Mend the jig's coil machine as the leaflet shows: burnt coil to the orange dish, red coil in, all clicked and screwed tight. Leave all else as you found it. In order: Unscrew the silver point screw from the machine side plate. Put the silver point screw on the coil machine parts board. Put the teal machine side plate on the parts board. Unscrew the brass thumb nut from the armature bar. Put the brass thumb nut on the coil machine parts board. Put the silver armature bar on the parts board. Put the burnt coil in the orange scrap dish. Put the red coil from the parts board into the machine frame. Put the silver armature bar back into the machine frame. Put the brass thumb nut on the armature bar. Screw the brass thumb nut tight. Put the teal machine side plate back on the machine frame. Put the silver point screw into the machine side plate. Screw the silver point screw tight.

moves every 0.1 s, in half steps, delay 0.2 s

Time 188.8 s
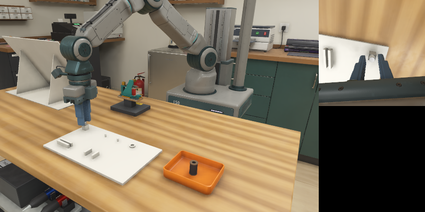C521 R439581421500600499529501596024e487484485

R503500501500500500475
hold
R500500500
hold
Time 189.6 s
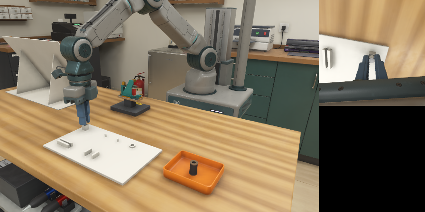C521 R440581421500600499529501596011e488483485

R512440517500496500500
R528430533500494500500
R542430549500492500500
R549436561502488499500
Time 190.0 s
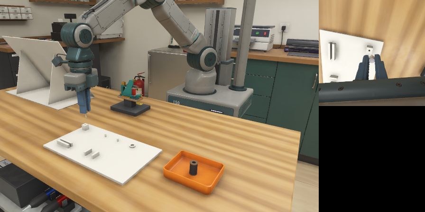C521 R441570424500600499527501596011e491479488

R552444567502486499500
R555450569502488499500
R559456572502488499500
R561460573500486500500
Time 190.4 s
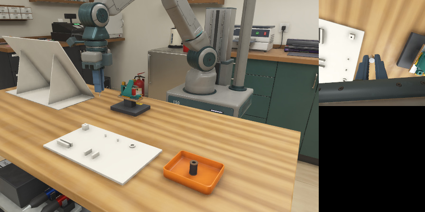C521 R451557437499600499519501598011e502465499

R562464575499486498500
R562468575501486497500
R559478572502486499500
R555486569502488499500
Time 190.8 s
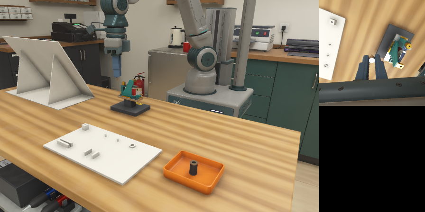C521 R464548453499600499510501600011e518454511

R542496556502490499500
R525506532
R511510515499498498500
hold
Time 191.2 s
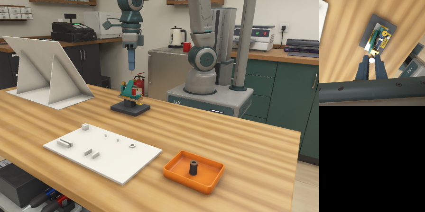C521 R474546466499600500501500600011e535449517

R502500504
hold
R500500500
hold
hold
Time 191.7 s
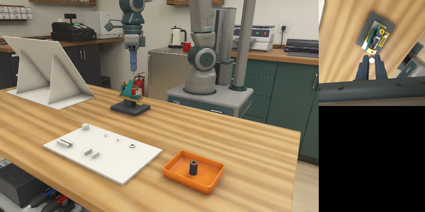C521 R475547468500600499501501600011e537449518

R500512500501498502500
R500522500
R500522500
R500518500
R500514500
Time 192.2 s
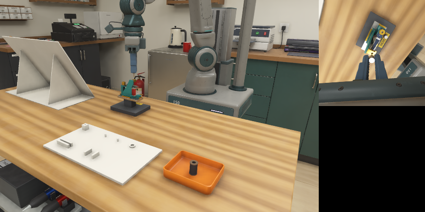C521 R475549467499600499500501600011e536449518

R500512500
R500508500
hold
hold
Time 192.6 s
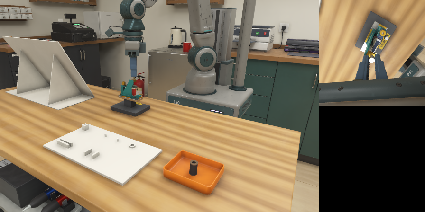C521 R475553468499600500500500600011e534449517

hold
R500502500
R500508500
R500510500
R500510500500504500500
R499506498500528500500
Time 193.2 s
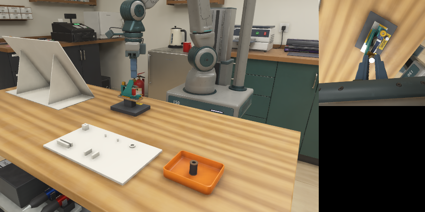C521 R475554468499600499500501600011e533450517

R499506498500558500500
R499506498500588500500
R499506498498608501500
R499506498498620501500
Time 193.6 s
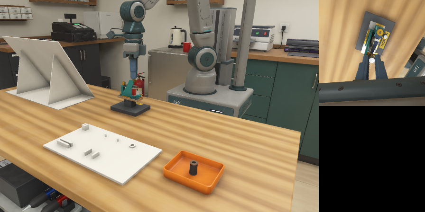C521 R475554468499600500521500598011e533450517

R499506498500622500500
R500506500500622500500
R500506500498622501500
R500506500498622501500
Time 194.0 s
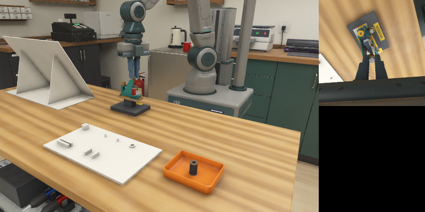C521 R475554468499600500587501550011e533450516

R500506500500622500500
R500506500500622500500
R500506500500622500500
R500506500498622501500
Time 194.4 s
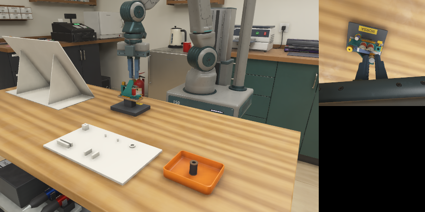C521 R475554468499600500593501464011e534450516

R500506500498622501500
R499506498500622500500
R499506498499622498500
R500506500498624501500
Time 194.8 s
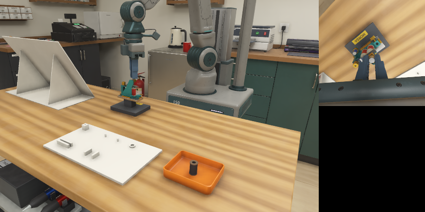C521 R475554468499600499531500405011e534450515

R500506500498624501500
R499506498500622500500
R499506498500622500500
R499506498498622501500
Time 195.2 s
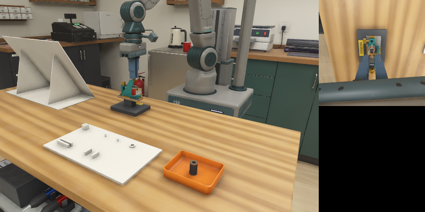C521 R475554468499600500444499417011e535450514

R499506498498618501500
R499506498498600501500
R499506498500576500500
R499506498500544500500
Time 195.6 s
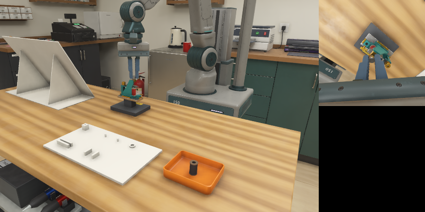C521 R475554468500600500401500490011e535450514

hold
hold
hold
R499506498500502500512
